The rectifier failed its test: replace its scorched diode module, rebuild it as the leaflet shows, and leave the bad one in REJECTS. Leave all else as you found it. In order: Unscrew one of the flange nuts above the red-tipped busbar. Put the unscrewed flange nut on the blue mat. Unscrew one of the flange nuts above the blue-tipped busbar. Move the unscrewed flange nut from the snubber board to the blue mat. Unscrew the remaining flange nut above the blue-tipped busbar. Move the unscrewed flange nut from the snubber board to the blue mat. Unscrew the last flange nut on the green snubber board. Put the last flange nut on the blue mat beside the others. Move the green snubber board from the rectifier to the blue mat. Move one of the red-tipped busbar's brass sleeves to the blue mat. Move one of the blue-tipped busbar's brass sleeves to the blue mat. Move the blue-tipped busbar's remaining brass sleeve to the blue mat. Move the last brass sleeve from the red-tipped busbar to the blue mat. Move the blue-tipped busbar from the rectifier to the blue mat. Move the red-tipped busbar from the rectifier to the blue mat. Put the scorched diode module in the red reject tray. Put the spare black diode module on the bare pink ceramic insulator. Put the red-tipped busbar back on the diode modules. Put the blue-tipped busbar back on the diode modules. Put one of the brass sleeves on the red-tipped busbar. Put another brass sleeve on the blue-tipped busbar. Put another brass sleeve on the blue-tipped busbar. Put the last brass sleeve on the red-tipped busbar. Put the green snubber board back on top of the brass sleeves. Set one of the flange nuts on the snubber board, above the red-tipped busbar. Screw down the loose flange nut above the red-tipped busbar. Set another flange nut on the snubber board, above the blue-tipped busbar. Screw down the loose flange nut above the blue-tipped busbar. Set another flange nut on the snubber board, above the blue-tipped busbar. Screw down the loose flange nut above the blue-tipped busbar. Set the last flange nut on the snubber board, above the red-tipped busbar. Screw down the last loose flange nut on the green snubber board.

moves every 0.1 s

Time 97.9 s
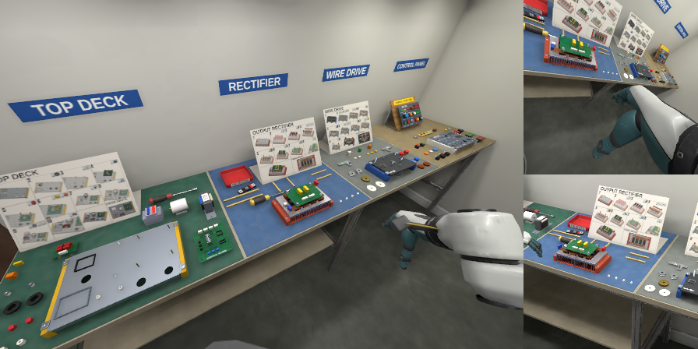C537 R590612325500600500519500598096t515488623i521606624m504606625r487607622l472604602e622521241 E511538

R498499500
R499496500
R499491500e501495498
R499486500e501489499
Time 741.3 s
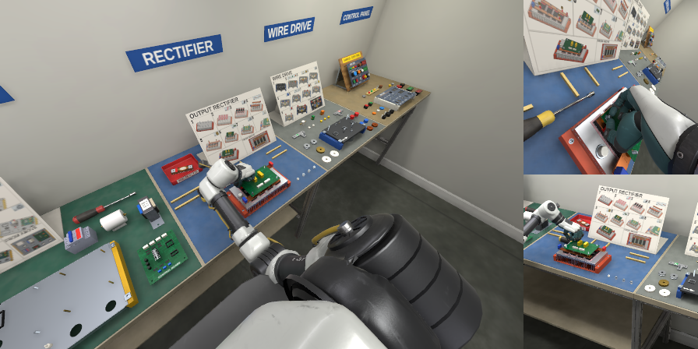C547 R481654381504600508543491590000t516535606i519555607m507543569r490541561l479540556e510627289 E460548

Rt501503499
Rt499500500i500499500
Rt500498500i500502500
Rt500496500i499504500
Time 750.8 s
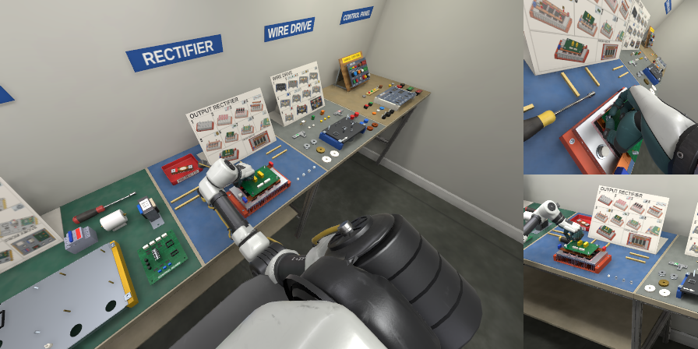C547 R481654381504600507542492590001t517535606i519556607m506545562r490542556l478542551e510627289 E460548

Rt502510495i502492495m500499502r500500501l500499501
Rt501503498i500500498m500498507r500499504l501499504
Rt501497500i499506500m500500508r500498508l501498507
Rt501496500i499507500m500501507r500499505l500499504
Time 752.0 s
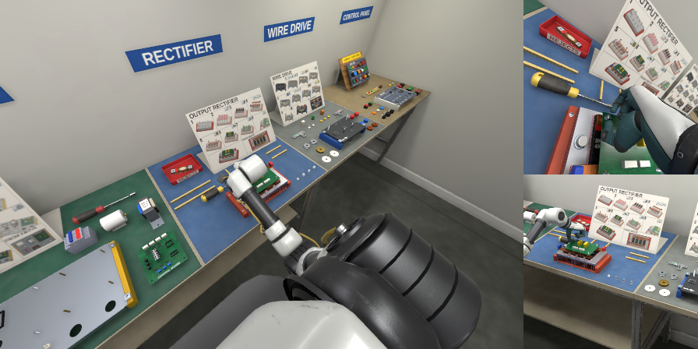C547 R480653382497600507452492587007t518531607i518563607m506544574r490541566l479539560e531630292 E460548

R498498499500451501500
R498499499499452501500
R498499500499452501500
R498499499499450501500
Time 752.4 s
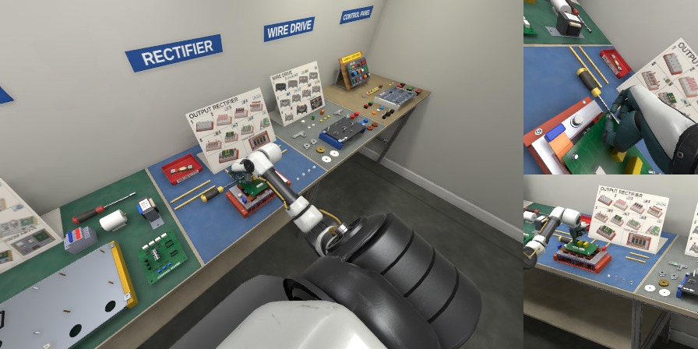C547 R479654382493600503407493536007t518531607i518563607m506544574r490541566l479539560e546623305 E460548

R498499499499450501500
R498498499500463502500
R499498499500483502500
hold
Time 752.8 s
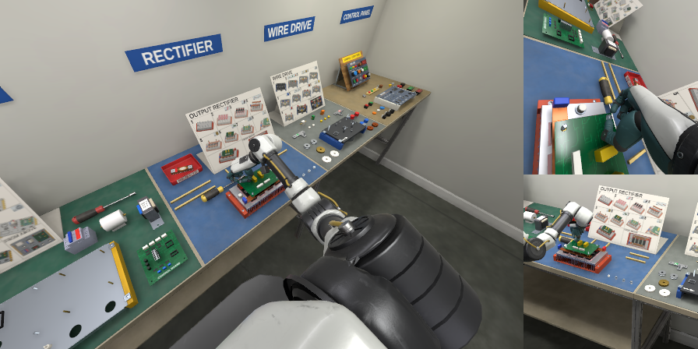C547 R479654381491600500401491496006t518532606i518563607m506544574r490541566l479539560e544616316 E460548

R501499499499499500500t499499500
R501499499
Rt498498500
Rt499500500i500498500
Rt499503500i500496500
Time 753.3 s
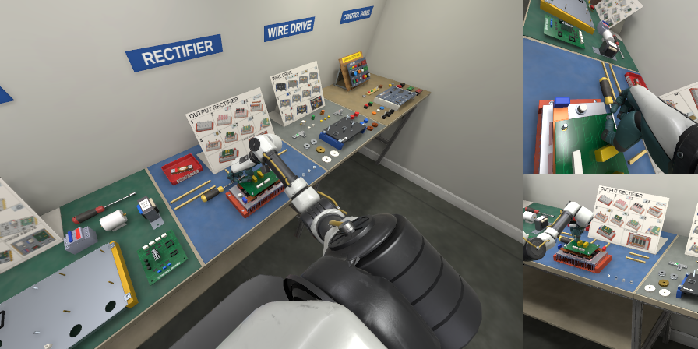C547 R479654381491600499401491495005t518533606i518562607m506544574r490541566l479539560e544616316 E460548

Ri500496500
Rt499503500i500496500
Rt499497500i500496500
Rt499498500i500499500
Rt500503498i501496498m500500499r500500499l500501499
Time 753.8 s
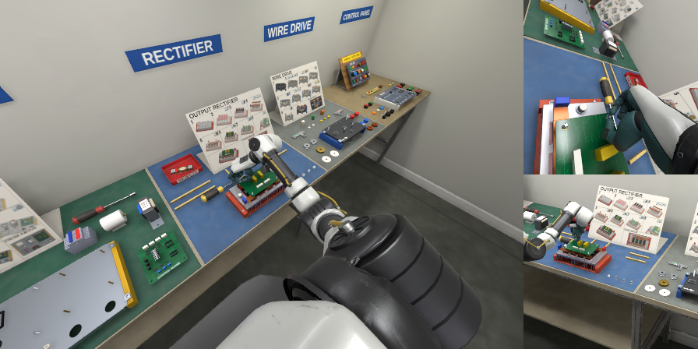C547 R479654381491600499401491495002t518534606i518558608m506544574r490541566l479539560e544616316 E460548

Rt501508496i502493496m500500497r500500497l501500497
Rt501511494i502490494l501500497
R500499499500516500500m500500497r500500497l501500497
R501500499500537499500t501512494i502488494m500500497r500500497l500500497
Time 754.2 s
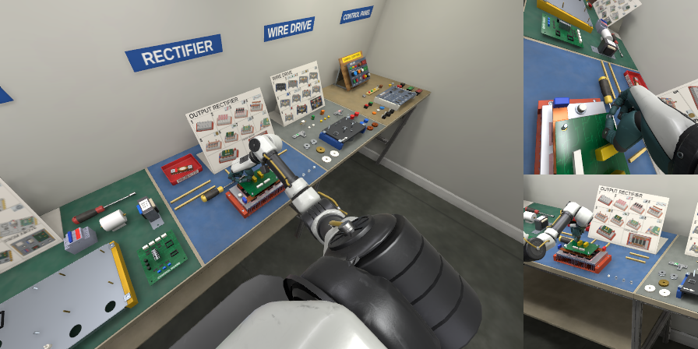C547 R479654382492600499400492503001t519535606i519557607m506544571r490541563l479539557e545617315 E460548

R501499499501548499500i502489494m500500497r500500497
R501499498501549500500t500512494m500500497r500500497l500500498
R500500498501549500500m500500497r500500497l500501498
R500500499501549500500
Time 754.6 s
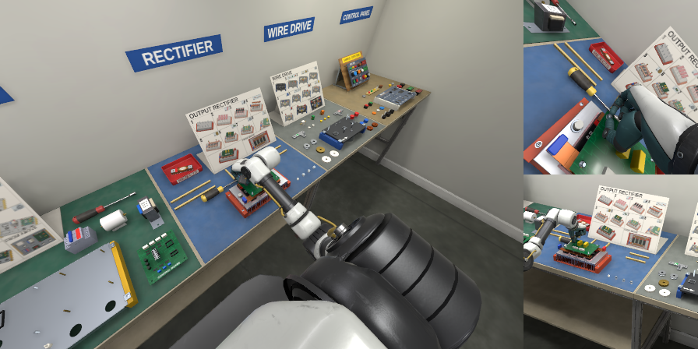C547 R479654382494600505425492566000t518535606i518557607m507544567r490540559l479539554e543626300 E460548

R500500499501548500500t501512493m500500497r500501498l500501498
R500500499500549500500
R500500499500552499500
R500500499500554499500m500501498r499501499l500501499
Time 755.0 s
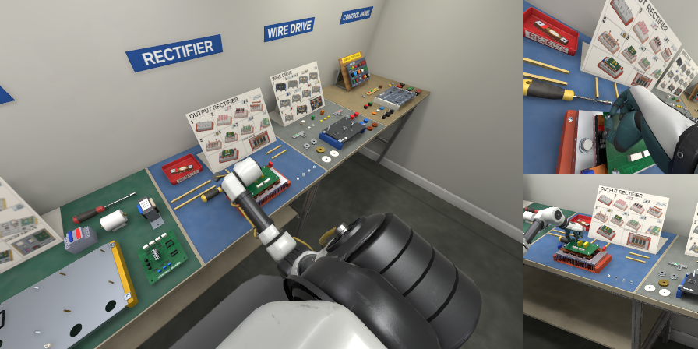C547 R480654382498600508486492599001t518535606i519556607m507544564r490541557l478540552e524631289 E460548

R499500499500555499500
R499499499501543499500
R499499500501521498500i502490495r500501499l500501500
hold
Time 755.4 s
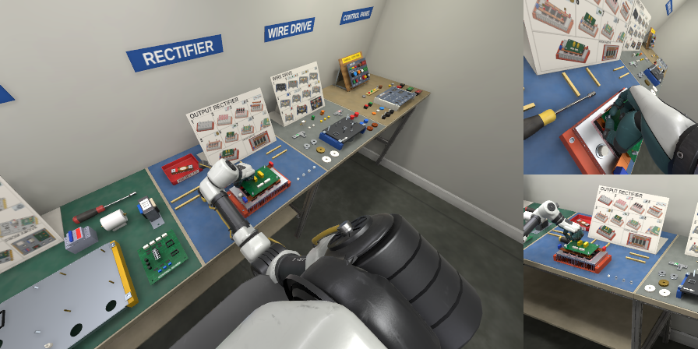C547 R481654381504600508542491590001t517534606i519556607m507545563r490542556l478542551e510627289 E460548

hold
R499499501500500500500i502491494
Rt501506497i501496498
Rt500499500i499500500
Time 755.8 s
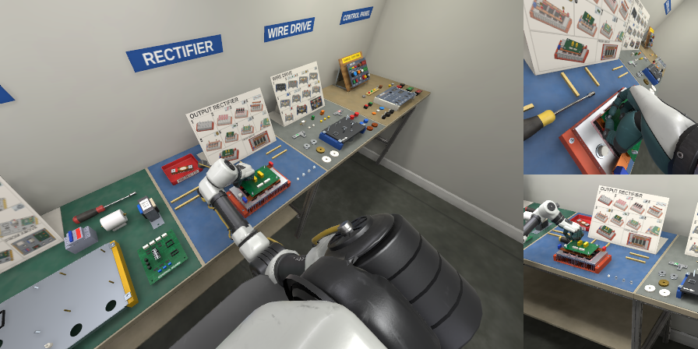C547 R481654381504600508542491590001t518534607i520556608m507545563r490543556l478542551e510627289 E460548

R499500501t500497500i499502500
Rt500496500i499505500
hold
hold
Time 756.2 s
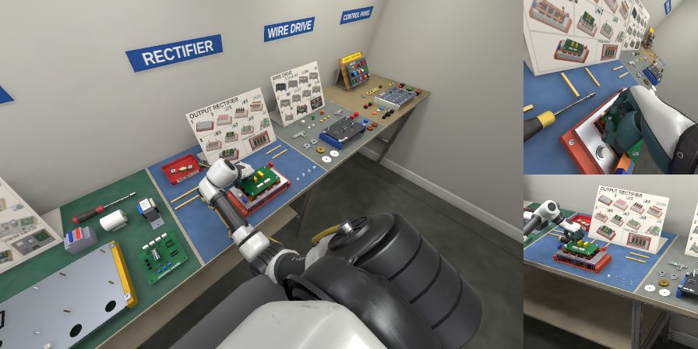C547 R481654381504600508542491590007t517531606i518560607m507545563r490543556l478542551e510627289 E460548

R499498499500486500500
R499497500500464500500t501498500
R501496500500450500500
R501496500500446501500t500499500i500501500m500500501r500500501
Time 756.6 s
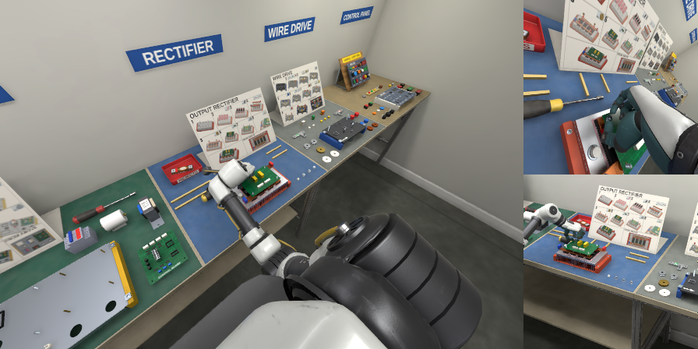C547 R481654382501600508502492600009t518529606i518561607m507545563r490543556l478542551e520630288 E460548

R499497500500447501500t500502500m500499505r500500503l500500503
R498498500500450501500m500498507r500499504l501498505
R497498499500451501500m500499507r500498507l501497506
R498498499500452501500m500500506l501498504
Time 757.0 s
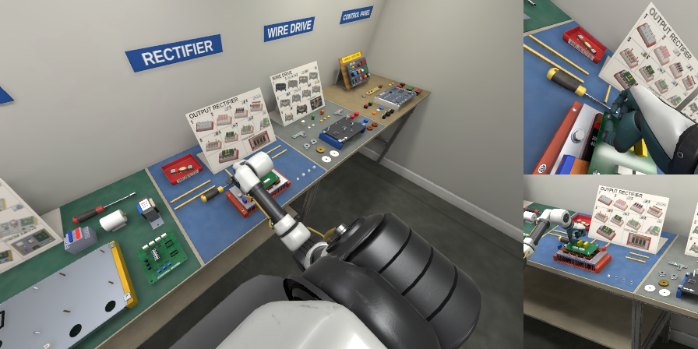C547 R480654382495600506435492575006t518531606i518562608m507543569r490541561l478540556e540628297 E460548

R498498499500452501500r500500503
R498499499499451501500m500500503r500500502l500500502
R498499499499449501500
R498498499499458501500
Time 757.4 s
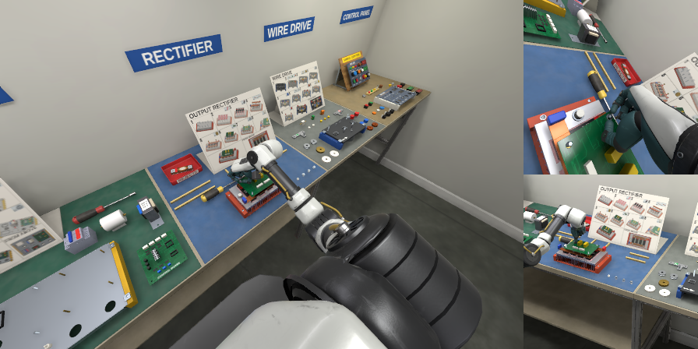C547 R479654382493600501402493516006t518531606i518562608m507543574r490541565l478539559e546619312 E460548

R498498499500477502500t499500501i499501500r500499501
R499498499500492501500
hold
hold
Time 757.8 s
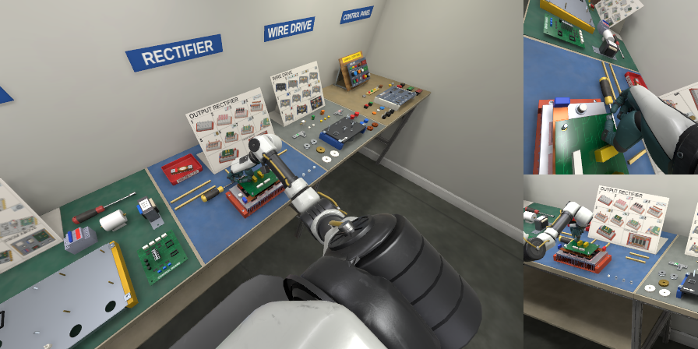C547 R479654381491600500400491495006t518532606i518563608m507543574r490540566l478539559e544616316 E460548

Rt499504500i500495500
hold
Ri501495500
Rt500497500i501495500
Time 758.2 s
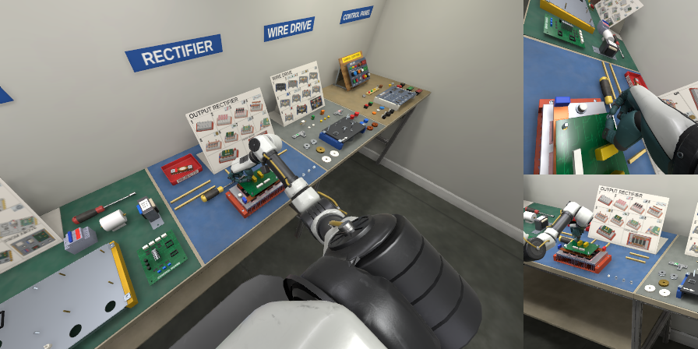C547 R479654381491600499400491495001t518535607i518559608m507543574r490540566l478539559e544616316 E460548

Rt500501498i501496498m500500499r500500499
Rt500507496i501493495m500500497r500500497l501500498
Rt501512494i502490493
Rt501508496i502493495m500500497r500500497l501501497
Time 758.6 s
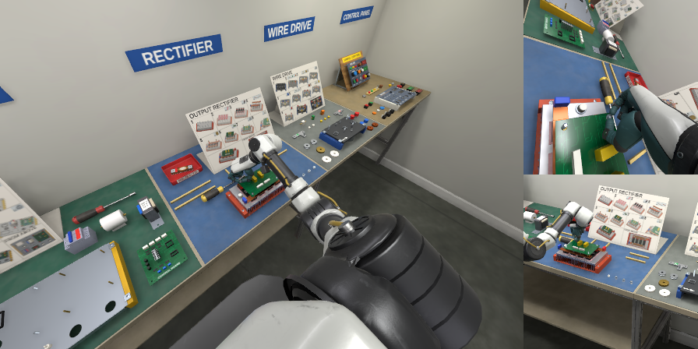C547 R479654381491600499400491495001t518534606i518558608m507543572r490540564l479539558e544616316 E460548

R501499499500510500500t500504498i501496497m500500497r500500497
R501500499500530499500i500495497m500500497r500500497l500500498
R502499499500546500500m500500497r500500497l500500498
R501499498501550500500t501505498i501494497m500500497r500500497l500500498
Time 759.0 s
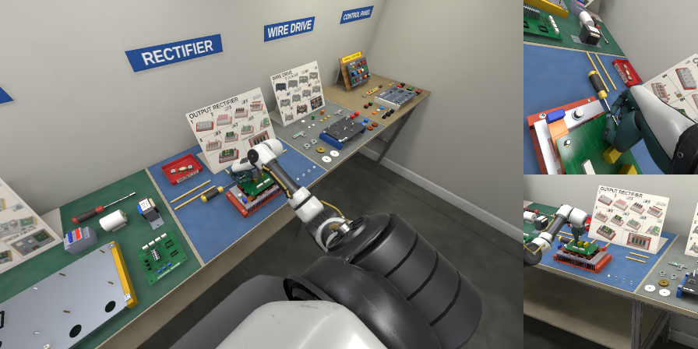C547 R479654382492600502405492531001t517535605i518558607m507543568r490540560l479540555e547621309 E460548

R501499498501549500500t501506497i501492496m500500497r500501497l500501498
R500498498501548500500t502507496i502491495m500500497l500501498
R499499498501548500500t501509496i502490495l500501498
R499499498501549500500t501510495i502490494m500501498r500501499l500501498
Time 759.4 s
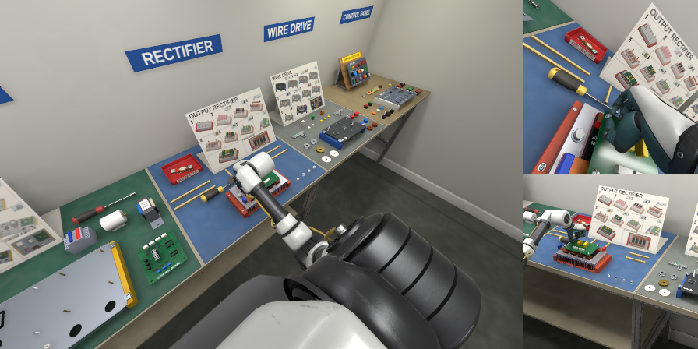C547 R480654382495600507447492585001t517535606i519557608m507543564r490541557l478541552e536629294 E460548

R499499498500550499500
R499499498500553499500m500501499r500501499
R499499499500555499500m500501499r499501499
R498498499501548499500
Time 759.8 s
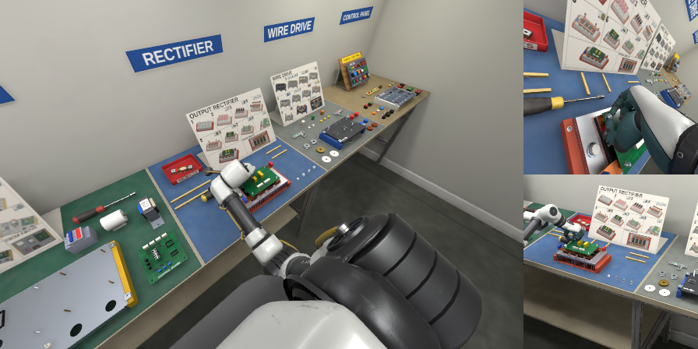C547 R481654382501600507519493598001t517534606i518557608m507545563r490542556l478542551e516629288 E460548

R498498500501528499500
R499498501501510499500
hold
hold
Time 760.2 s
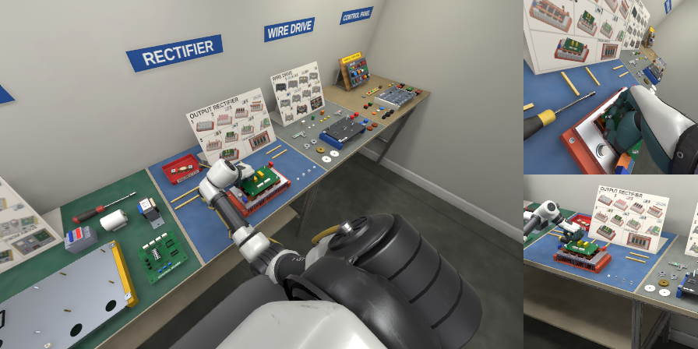C547 R481654381504600508542492590002t517534606i518557608m507545562r490542556l478542551e510627289 E460548

Rt502507497i501494497r500501500
Rt500501499i500499499r500501500
Rt500498500i500502500r500499500
Rt500496501i500504500r500499500
hold
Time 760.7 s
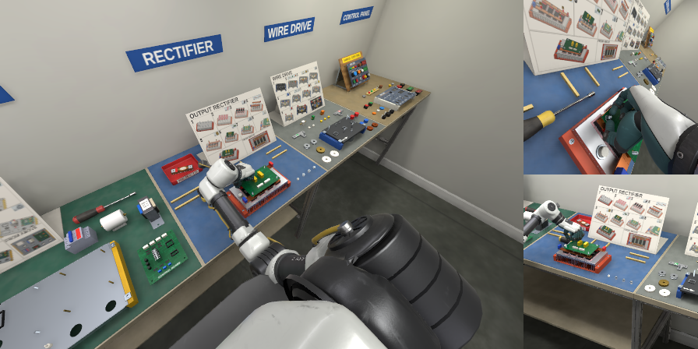C547 R481654381504600508542491590006t516532606i518560608m507545562r490542556l478542551e510627289 E460548

Rt500498500
R499499499500492500500
R499498500499471500500
R500497500499453500500t501499500
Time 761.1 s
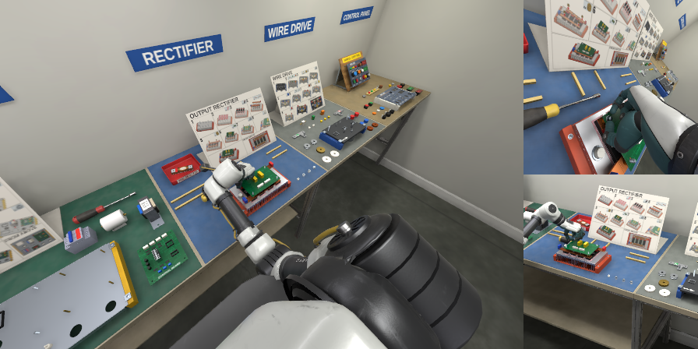C547 R481654382502600507517492598008t516530606i518561608m507545562r490542556l478542551e514629288 E460548

R500496500500447501500
R500496500501447501500t500501500i499501500m500499502r500500502l500499501
R499497500501449501500t500502500m500499507r500500504l500498504
R498498499500450501500m500499508r500499503l501497504
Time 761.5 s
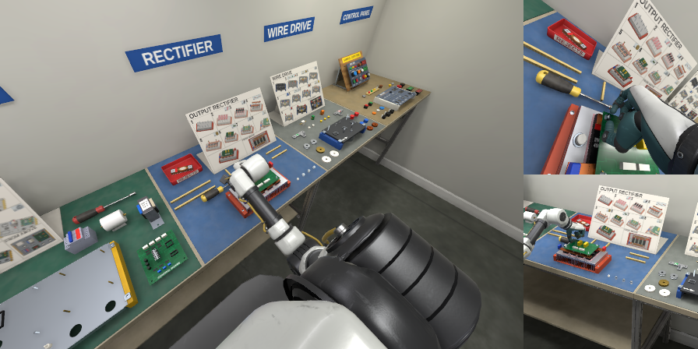C547 R480653382496600507446492584006t517531606i518562608m507544567r490541559l478540553e533630293 E460548

R497498499500451501500t501501500i500501500m500499507r500499506l501499505
R497498499499452501500t501500500m500500505
R498498499499452501500m500500502r500500504l500500503
R498499500499450501500m499500502r500500502
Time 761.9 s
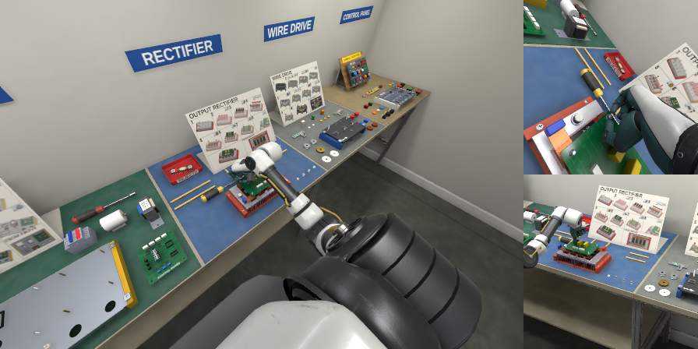C547 R479654382493600502405493530006t518532606i518563608m507543573r490540564l478539558e547622307 E460548

R498499499499453501500r500500502l500500502
R498498499500470502500m500500501
hold
Rt499499501
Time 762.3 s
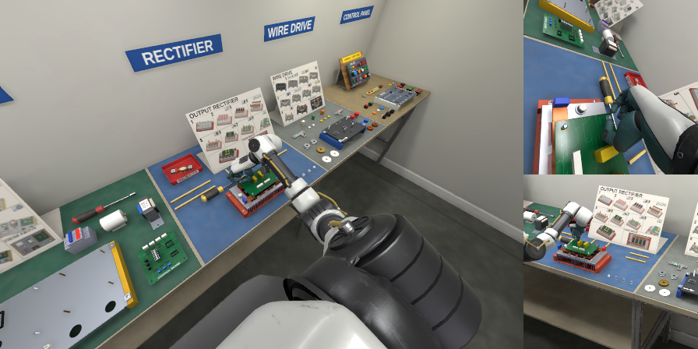C547 R479654381491600500400491495006t518532606i518563608m506543574r490540566l478539559e544616316 E460548

hold
Rt499504501i501495500
hold
Ri500495500
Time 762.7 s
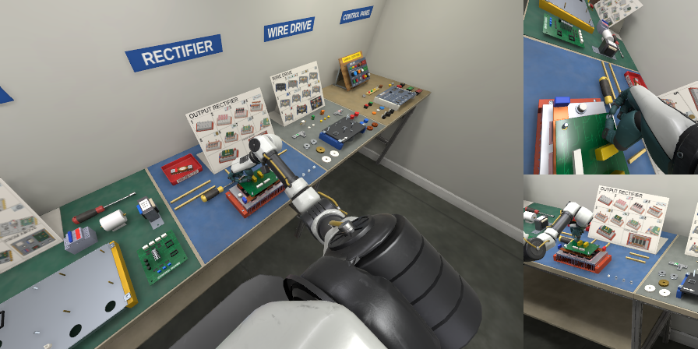C547 R479654382491600500400491496001t518535607i519559608m506543574r490540566l478539559e544616316 E460548

R500499499500499500500t499497500i500495500
Rt500500498i501497498
Rt500505496i501493495m500500498r500500497l501500498
Rt501510494i502490493m500500497
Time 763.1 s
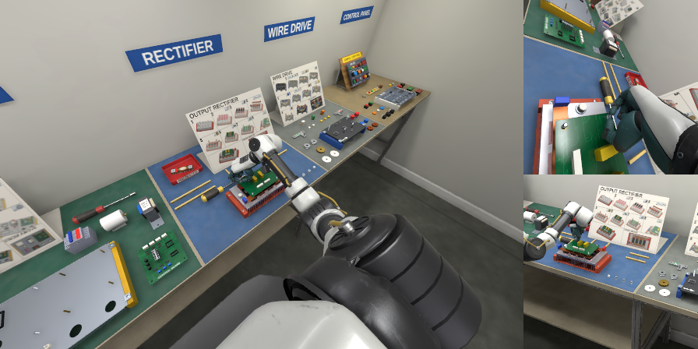C547 R479654382491600500401491495001t518534606i518558608m507543573r490540564l479539558e544616316 E460548

Rt501511494i502489493m500500497r500500497l501501497
R500499499500505500500t501512494i503487493m500500497r500500497
R501500499500524500500m500500497l501500498
R502500499500543500500m500500497r500500497l500500498
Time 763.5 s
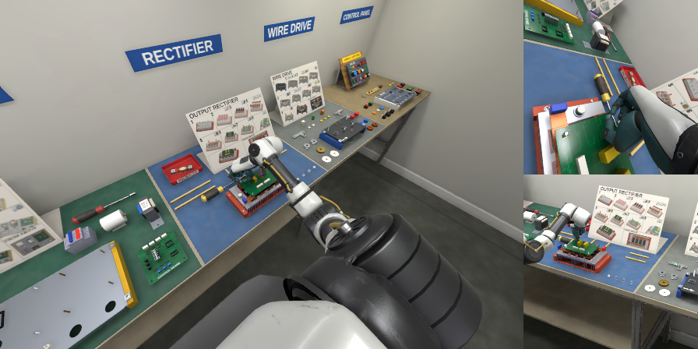C547 R479654382492600501402492517001t518535606i518558608m507543569r490540561l479540556e546618314 E460548

R502500499500550500500m500500497l500500498
R501500499500550500500m500500497r500501497l500500498
R501500499500549500500
R501500499501548499500m500500497r500501497l500501498
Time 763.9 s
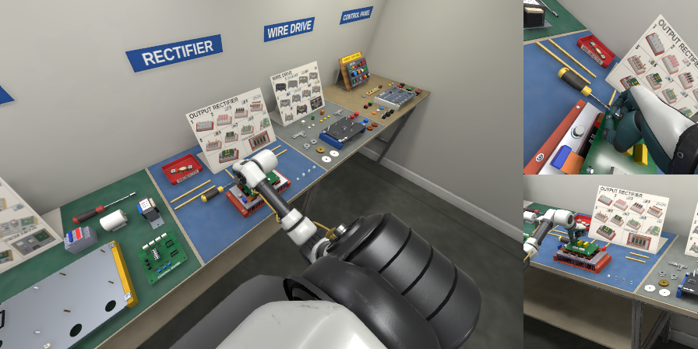C547 R480654382494600506436492576001t519534606i518557608m507543565r490541558l479540553e542627299 E460548

R501500499501548499500
R501500499500551499500
R501500499500552499500m500501499r500501499l500501499
R500500499500554499500
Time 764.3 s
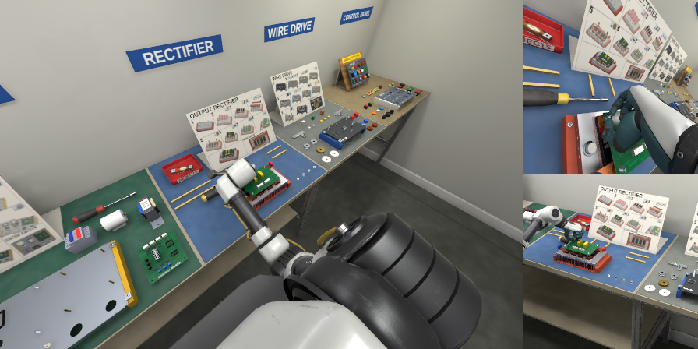C547 R481654382500600508502492600002t519534606i518557608m507544563r490542556l478542551e523631289 E460548

R500500499501553499500
R500499499501535498500
hold
R500499500500503499500
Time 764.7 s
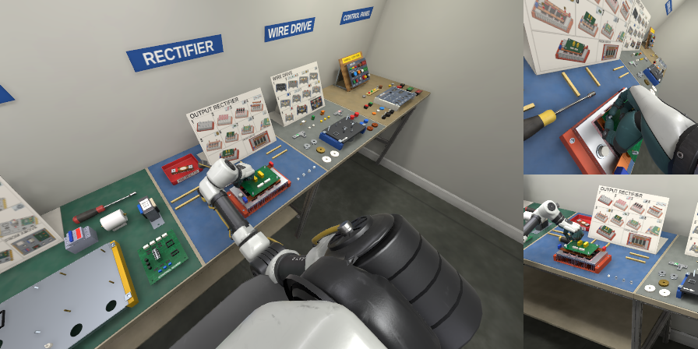C547 R481654381504600507542492591002t518534607i518556608m507544563r490542556l478542551e510627289 E460548

hold
Rt501510495i502491495r500501500
Rt500504498i501497498
Rt500499500i500501500r500499500
Rt500496501i499503500r500499500
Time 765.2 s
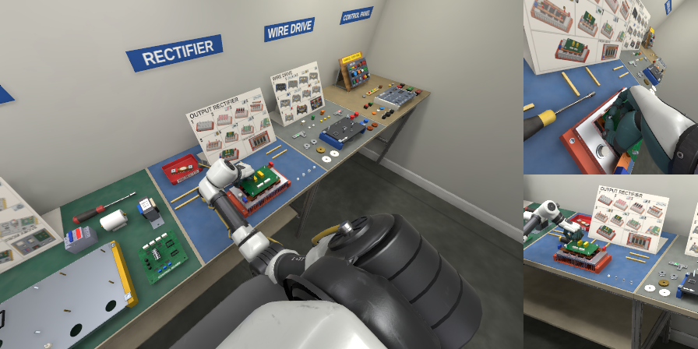C547 R481654381504600507542491590003t518533606i519557608m507544563r490542556l478542551e510627289 E460548

Rt500495501i499505500
R500499500
Rt500497500i500502500
hold
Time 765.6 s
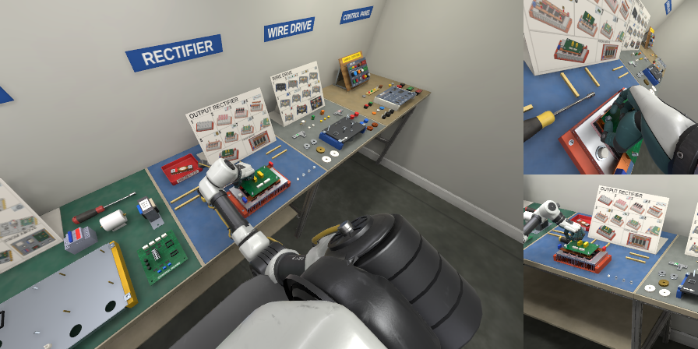C547 R481654381504600507542492590008t518529606i518561609m507544563r490542556l478542551e510627289 E460548

R499499498500497500500
R499498499500478501500
R500497500500457501500
R501497500500447500500
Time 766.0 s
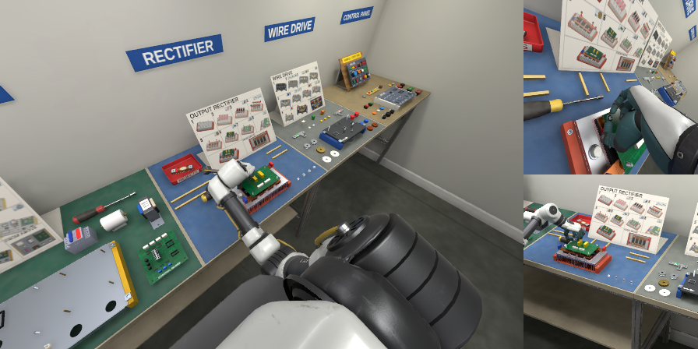C547 R481654382501600508504492600009t518528606i518561609m507544563r490542556l478542551e517629288 E460548

R500497501501446500500
R499497501500448501500t500502500i500502499m500499503r500499502l500499501
R498497500500450501500m500499505r500498503l500500503
R497497499500452501500t499503500m500500506r500499505l500500503
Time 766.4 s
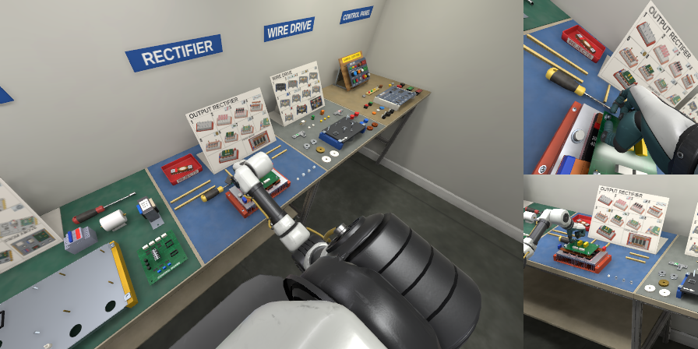C547 R480654382496600506436492577008t518530606i518563608m507543567r491540559l478541553e537629295 E460548

R498498499500452501500i499500500m500500506r500500504l500499503
R498498499499452501500i500499500m500500505r500499503l500499502
R498499499499451501500m500500504r500500502l501498504
R498500499499450502500r500500502
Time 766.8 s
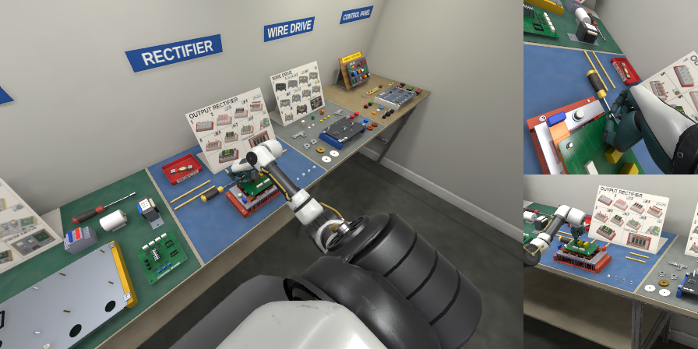C547 R479654382493600502402493518006t518532606i518562608m507543573r491540563l478540557e546621310 E460548

R498499499499464502500r499501503l501499503
Rt500499501r500500502
R500499500500496501500t499498501r500500502
Rr500500501
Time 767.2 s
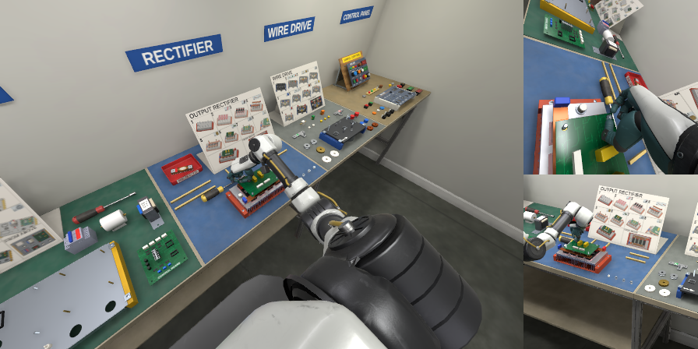C547 R479654381491600499401491495005t518533606i518562608m507543573r490540565l479539559e544616316 E460548

R501499500500500500500
R501499500
Rt498497501
Rt498501501i500497500m500500501
Rt499503500i500495500
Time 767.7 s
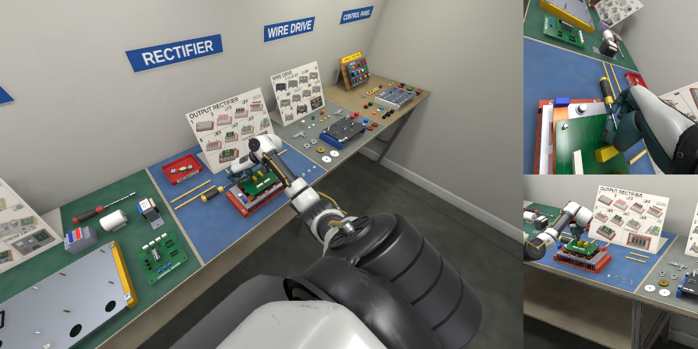C547 R479654381491600499400491495005t518533606i518562608m507543574r490540566l479539559e544616316 E460548

Rt499503500
Rt500503500i501495500
Rt499498500i500499500
Rt500502498i501496498m500500499
Rt500507495i501493495m500500497r500500497l500500498
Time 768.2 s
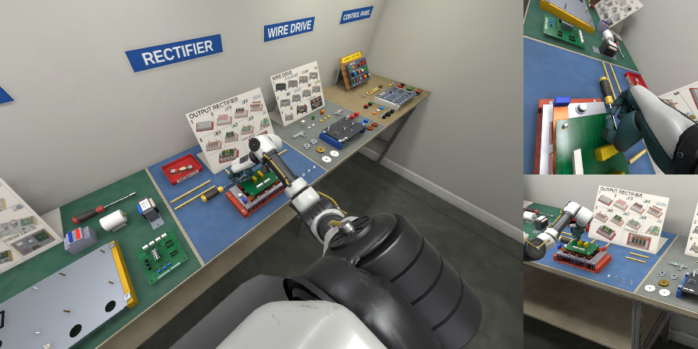C547 R479654382491600499400491495001t518535606i519557607m507543574r490540566l479539559e544616316 E460548

Rt501511494i502489494
R500499499500501500500i502490494m500500497r500500497l501500497
R501500499500517500500t501512494i502488494m500500497r500500497
R501500499500538500500m500500497l501501498
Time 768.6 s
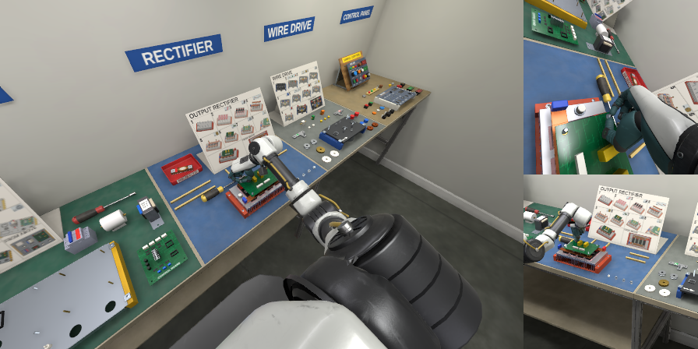C547 R479654382492600500401492511000t519535606i519557607m507544569r490540561l479539556e545617314 E460548

R501500499500549500500m500500497r500500497l500500498
R501500498501550500500m500500497l500500498
R501500499501549500500t500512493m500500497r500501497l500500498
R500500499500549500500
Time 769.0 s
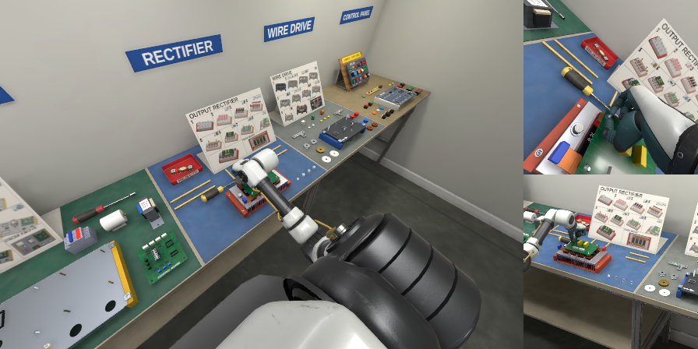C547 R480654382494600506432492573000t519535606i519556608m507544566r490540558l479540553e543627300 E460548

R500500499500548500500m500500497l500501498
R500500499501549499500m500501498r499501498
R500500499501552499500
R500500499500554499500
